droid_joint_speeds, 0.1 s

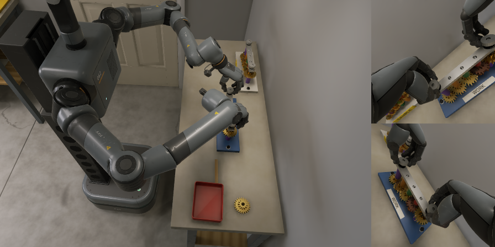R joints 71 58 -63 90 -102 56 -164, 613 -62 138, 0 0 -100, 85 53 0, 22, tips 17 27 123, 25 64 125, 6 66 125, -14 59 121. L joints 58 57 -58 117 44 -79 69, 602 109 136, 1 0 -100, -100 2 -1, 21, tips 16 -27 123, 25 -65 125, 6 -65 125, -14 -58 121. Torso joints 637. Base. Camera 504 -673 981, -7 57 -82, 99 12 0

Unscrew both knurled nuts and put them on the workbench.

[-0.06, 0.00, 0.05, -0.07, 0.21, -0.05, -0.43, 0.93, 0.000, 0.000, 0.000, 0.000, 0.000, 0.000, 0.000, 0.000, 0.000, 0.000, 0.000, 0.000, 0.04, -0.09, -0.02, -0.02, -0.08, -0.21, 0.26, 0.94, 0.000, 0.000, 0.000, 0.000, 0.000, 0.000, 0.000, 0.000, 0.000, 0.000, 0.000, 0.000, 0.000, 0.000, 0.000, 0.00]
